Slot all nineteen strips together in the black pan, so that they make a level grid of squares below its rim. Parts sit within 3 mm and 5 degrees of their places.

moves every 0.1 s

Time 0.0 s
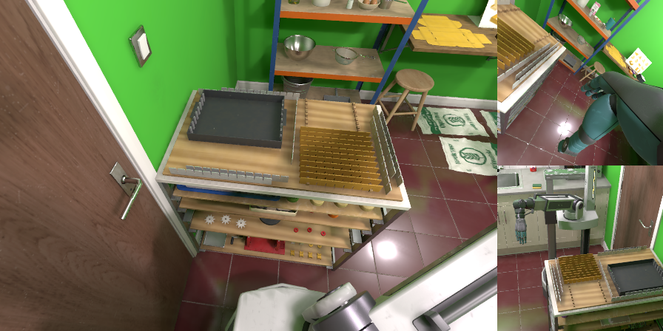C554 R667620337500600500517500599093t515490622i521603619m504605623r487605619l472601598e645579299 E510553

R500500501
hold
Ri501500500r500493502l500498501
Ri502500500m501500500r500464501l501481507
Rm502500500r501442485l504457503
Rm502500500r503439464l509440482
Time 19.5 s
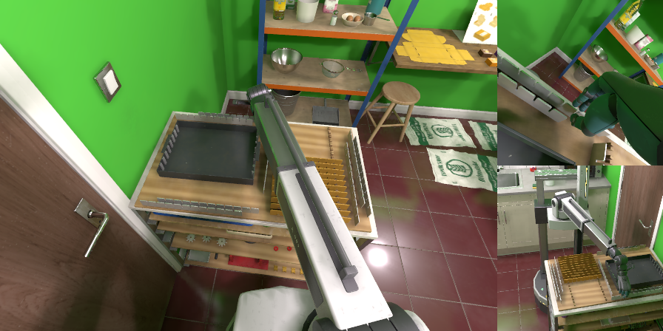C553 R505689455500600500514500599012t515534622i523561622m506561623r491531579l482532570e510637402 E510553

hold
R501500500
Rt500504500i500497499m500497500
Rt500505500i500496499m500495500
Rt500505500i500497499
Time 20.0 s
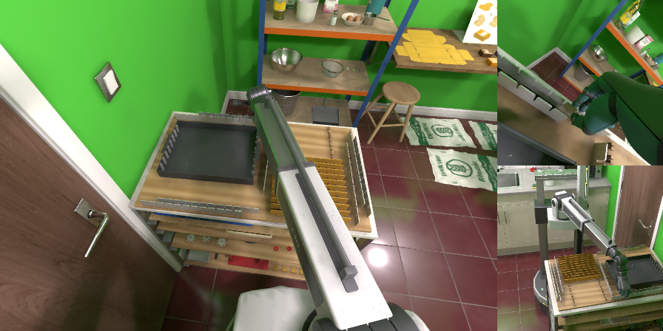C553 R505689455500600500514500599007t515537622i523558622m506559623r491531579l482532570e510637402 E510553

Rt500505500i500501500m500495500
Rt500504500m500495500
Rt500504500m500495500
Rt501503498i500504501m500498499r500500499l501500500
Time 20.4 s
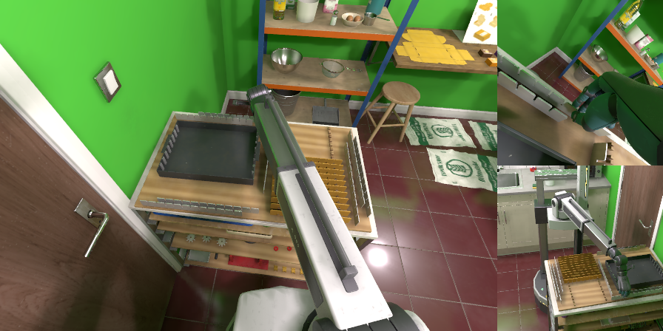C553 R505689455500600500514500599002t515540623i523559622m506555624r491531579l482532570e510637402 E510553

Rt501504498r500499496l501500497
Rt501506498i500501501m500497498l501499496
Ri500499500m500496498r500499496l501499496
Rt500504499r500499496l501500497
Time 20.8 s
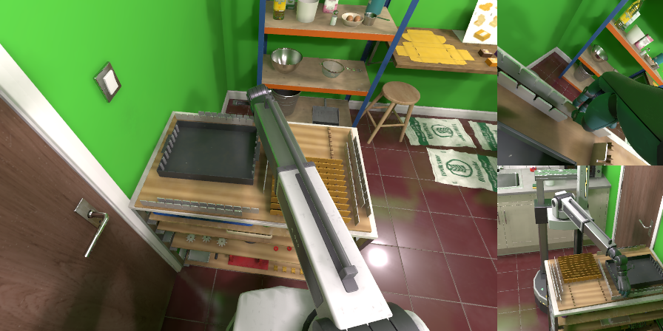C553 R505689455500600500514500599002t515542622i523561623m506555623r491530575l482531567e510637402 E510553

hold
Rr500499496l501500498
hold
hold
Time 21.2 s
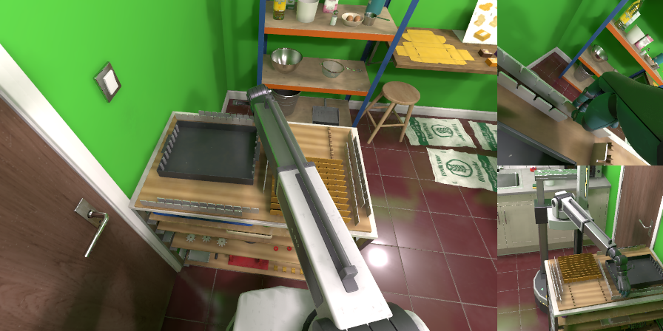C553 R505689455500600500514500599002t515542622i523560622m506555623r492529572l483531564e510637402 E510553

hold
hold
hold
hold
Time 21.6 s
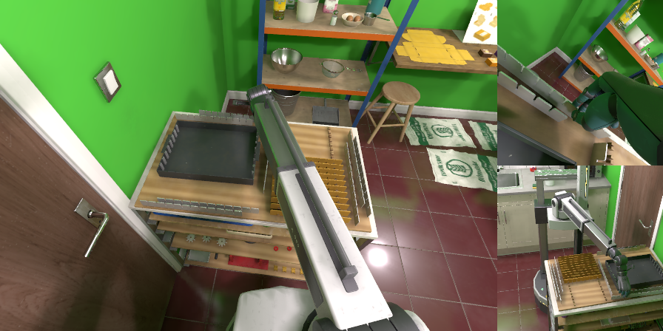C553 R505689455500600500514500599001t515542622i523560622m506555623r492529571l483531563e510637402 E510553

hold
hold
hold
hold
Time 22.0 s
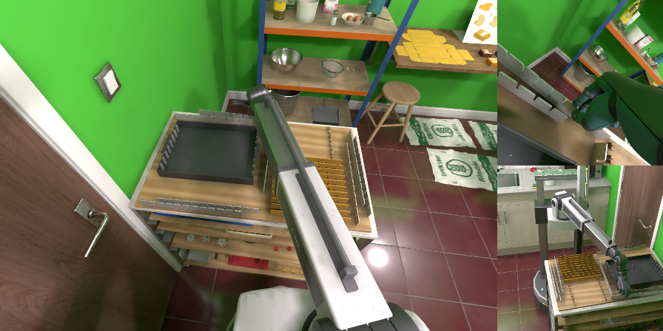C553 R505689455500600500514500599001t515542622i523560622m506555623r492529571l483531563e510637402 E510553

hold
hold
hold
hold
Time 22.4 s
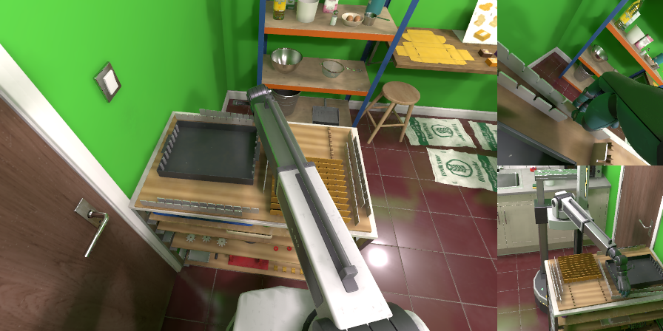C553 R505689455500600500514500599001t515542622i523560622m506555623r492529571l483531563e510637402 E510553

hold
Rt500502499m500498499
Rt500499500m500501500r500500501
Ri500501500r500500501
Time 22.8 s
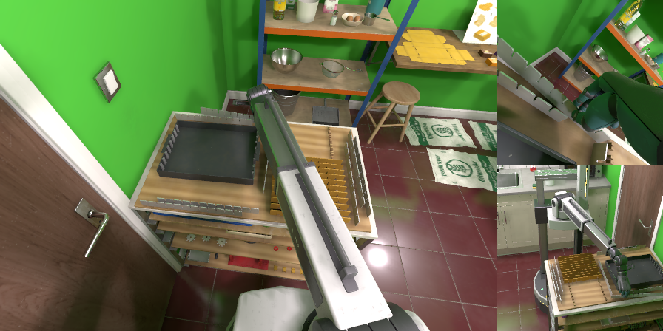C553 R505689455500600500514500599002t515541622i523560622m507556623r492529571l483531563e510637402 E510553

Rt500499500m500501500r500500499
Rt500499500i500502500m500501500r500500499
Rt500498500i500502500m500501500
Rt500498500m500502500
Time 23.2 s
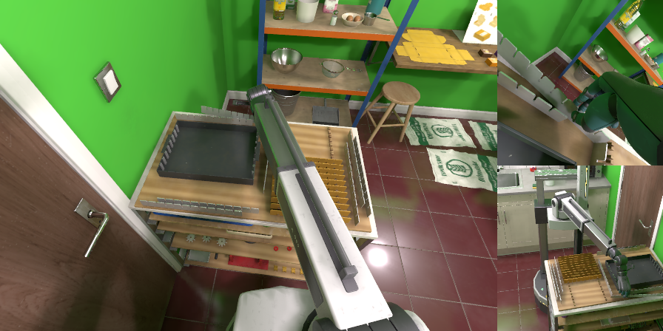C553 R505689455500600500514500599005t515540622i523562623m507557624r492529572l483531563e510637402 E510553

Ri500501500
Rt500504500i500496499m500494499r499502506l499501507
Rt500505500
hold
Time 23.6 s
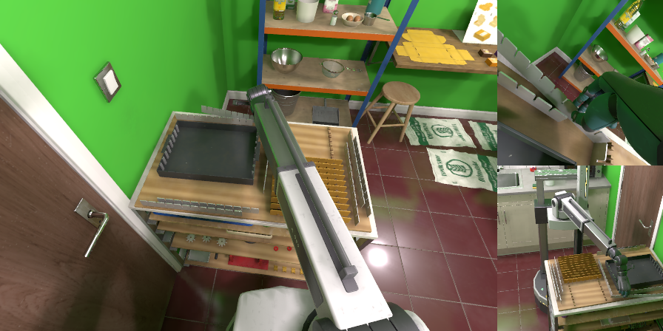C553 R505689455500600500514500599002t515541622i523560622m507555623r491531577l482531568e510637402 E510553

Rt500500499m500500499
hold
hold
Rt500504499i500504501m499497499r500500499
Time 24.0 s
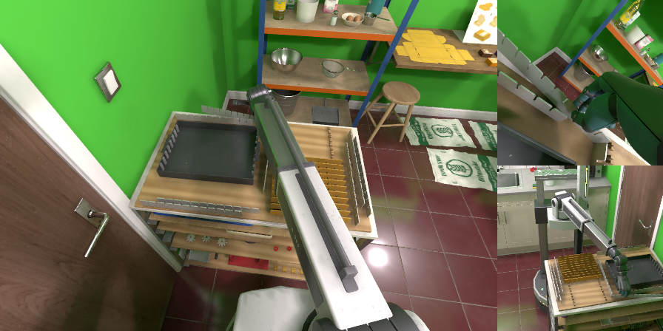C553 R505689455500600500514500599002t515540622i523559622m507555623r491531578l482532570e510637402 E510553

Rt500506498i500503500m499496499r501499496l501500498
Ri500502500l501500497
Rt500504499r500499496l502499497
Rr500499496l501500497
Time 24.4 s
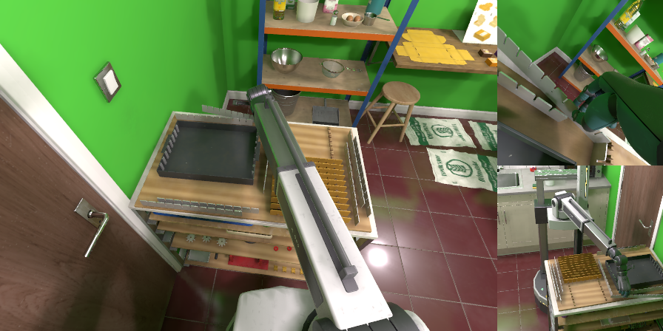C553 R505689455500600500514500599001t515542622i523562622m506555623r492530575l483531566e510637402 E510553

Rr500499496
Rr500499496l501500498
Rt500502499m500498499r500500499l501500500
Rt500500499m500499500r500501502l500500501
Rt500499500i500501501r499502506l499501507
Ri500499500
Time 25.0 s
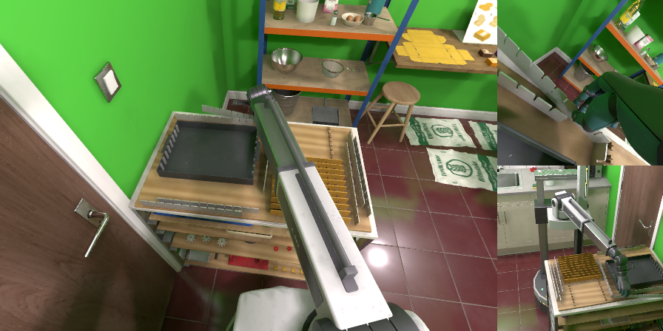C553 R505689455500600500514500599003t515541622i523562622m506555623r492531575l482531566e510637402 E510553

Rt500499500
Ri500497499
Ri500499500
hold
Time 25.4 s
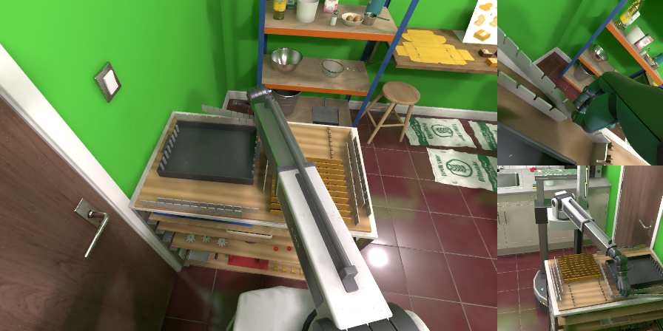C553 R505689455500600500514500599003t515540622i523560622m506555623r491532579l482532570e510637402 E510553

Rt500499500
Ri500499500
hold
Ri500498499
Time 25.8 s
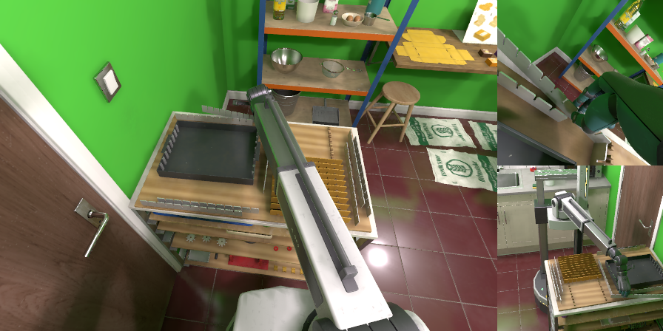C553 R505689455500600500514500599003t515539622i523559622m506554623r491532579l482532570e510637402 E510553

Ri500496499
Ri500499500
Ri500502500
Ri500501500
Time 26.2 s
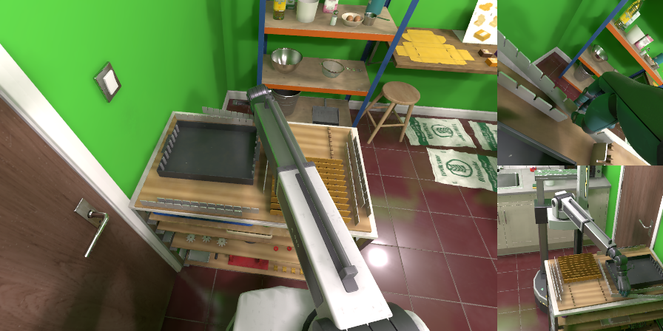C553 R505689455500600500514500599003t515539622i523558622m506554623r491532579l482532570e510637402 E510553

Ri500497499
Ri500498500
Ri500501500
Rt500502499i500506501m500498499
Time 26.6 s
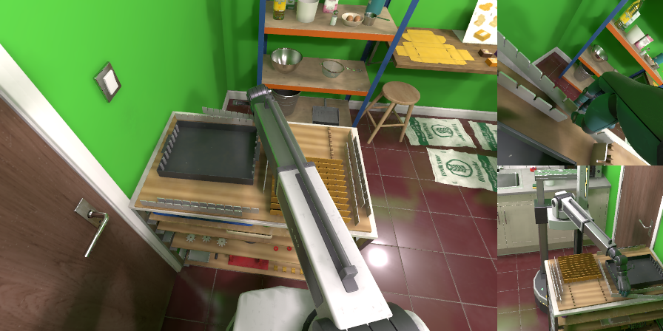C553 R505689455500600500514500599003t515539622i524558622m506554623r491532579l482532570e510637402 E510553

Rt501506499i500503501m500496499r501499496l501500498
Rl502500497
Rr500499496l502499496
Ri500499500m500495498r500499496l501500497
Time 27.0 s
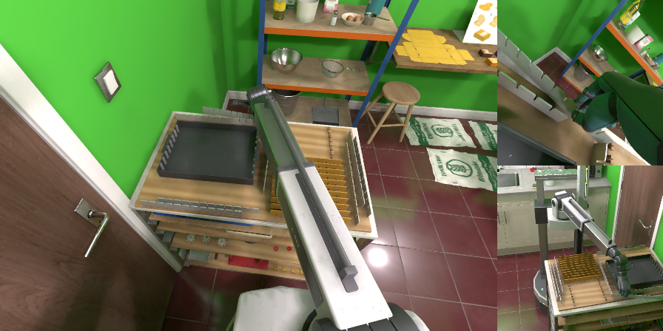C553 R505689455500600500514500599001t515541622i524561623m506554624r492531575l483531567e510637402 E510553

Rr500499496l501500497
Ri500499500r500499496
Rt500504498r500499496
Rt500502499m499497499r500500499
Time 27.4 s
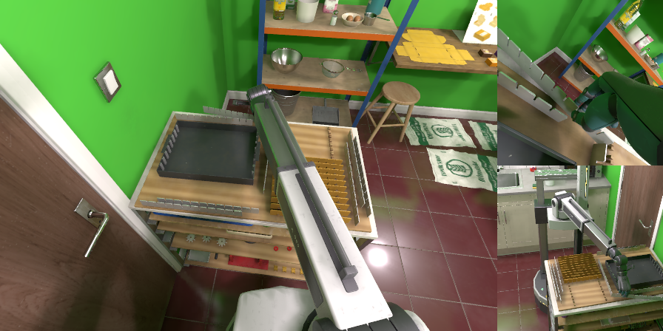C553 R505689455500600500514500599001t516541622i524560622m507553623r492530572l483531564e510637402 E510553

Rt500501500m500499500r500500501l500500501
Rt500499500i500501500m500501500
Ri500502500
Rt500499500m500501500
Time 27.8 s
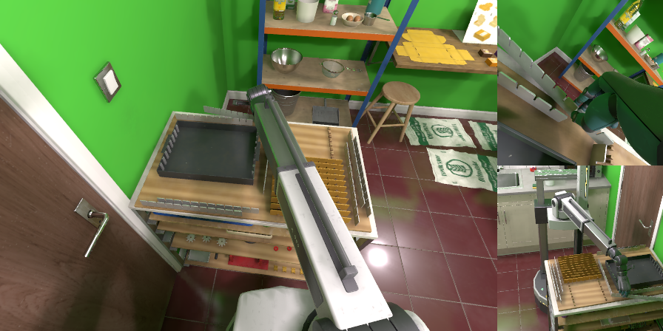C553 R505689455500600500514500599003t516540622i523560622m507554624r492530573l483531564e510637402 E510553

Rt500498500i500502501m500502500
Rt500498500i500502500
Rt500498500i500501500m500502500
Ri500499500
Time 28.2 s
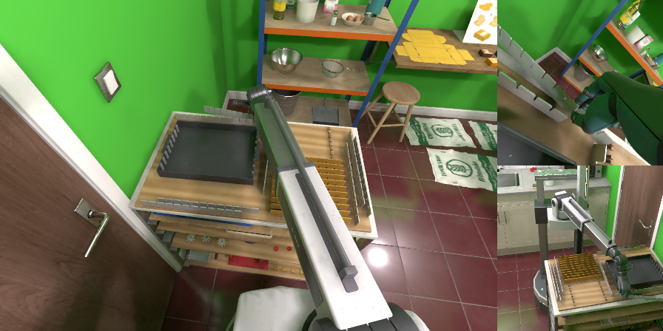C553 R505689455500600500514500599007t515538622i523563623m507557624r492530573l483531564e510637402 E510553

Ri500498500
Rt500504500m499494499r499501505l500501506
Rt500505500i500496499
Ri500495499
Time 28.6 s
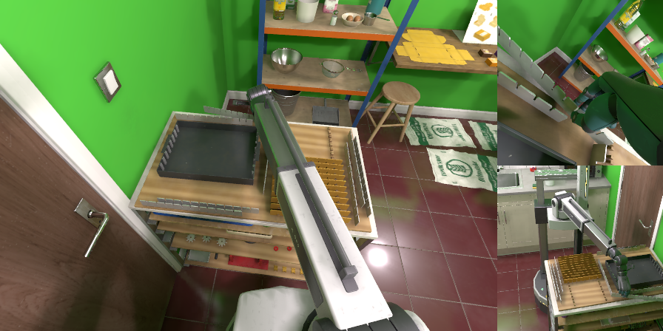C553 R505689455500600500514500599002t515540622i524560622m506553624r491531577l482531568e510637402 E510553

Rt500500499i500497499m500499499
Rt500499499i500503500
Rt500506498i500503501m500496499r500500498
Ri500502501m500496499r501499496l501500498
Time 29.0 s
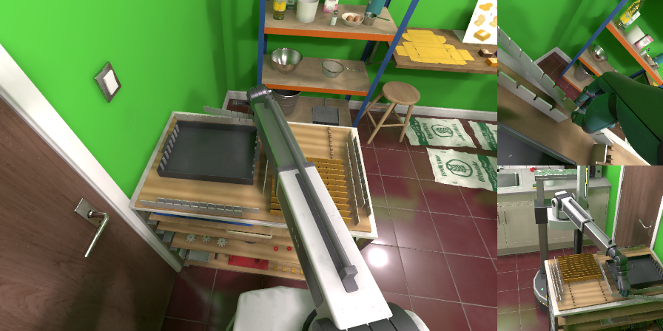C553 R505689455500600500514500599002t515539622i524560622m506553623r491531578l482532570e510637402 E510553

Rl501500497
Rr500499496l501499497
Rr500499496l501500497
R501500500r500499496
Rt500508497i499498500m499493497r500499496l500500498
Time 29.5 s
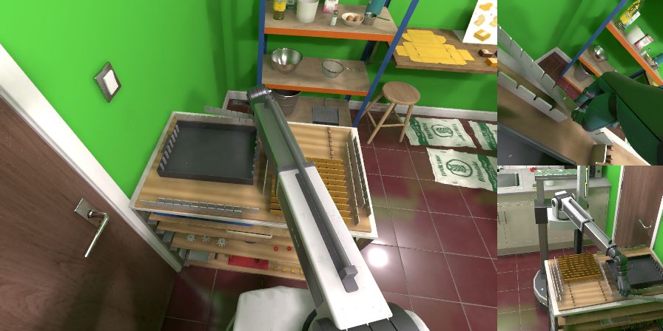C553 R505689455500600500514500599001t516541622i524560622m507553624r492530573l483531565e510637402 E510553

Rt501511495i499496499m499492496r500499496l501500497
R501500500500500501500t501511495m499491495r500499496l501500496
R501501500500500503500t501511495i500496499r500499496l501500496
R502502500501500504500m499491496r500499496l501500497
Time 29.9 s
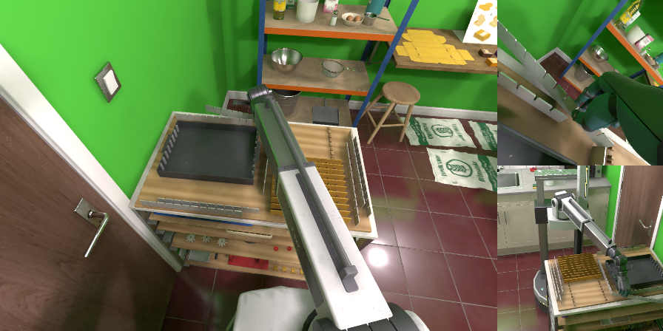C553 R505689455499600500514500599000t516542621i523559622m506552623r492529569l483531560e510638402 E510553

R502502500502500504500r500499496l500500497
R501502500502500504500r500500496
R501502500501500504500
R501501500501500503500
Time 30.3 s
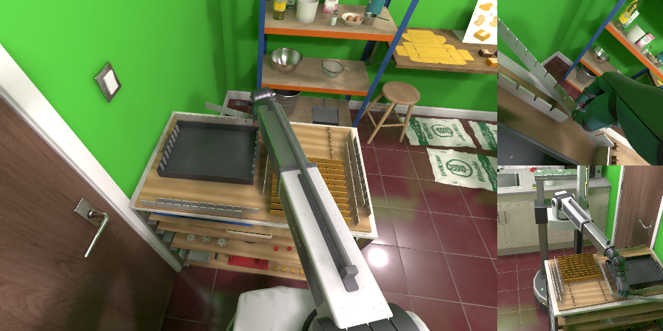C553 R505690455493600503514498599000t516542621i523559622m506552624r492528565l483531557e513639401 E510553

R501500500501500502500
Rt500511496r500501498
hold
hold
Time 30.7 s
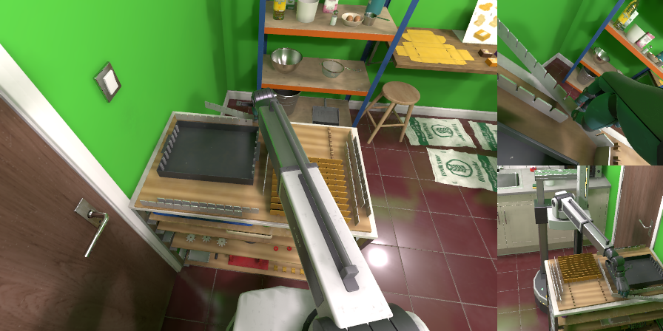C553 R505690455492600504514498599000t516542622i523559622m506552624r492529564l483531557e513639400 E510553

R501501500500499500500
R501502500500497500500
R501501500500496500500
R501500500500495500500
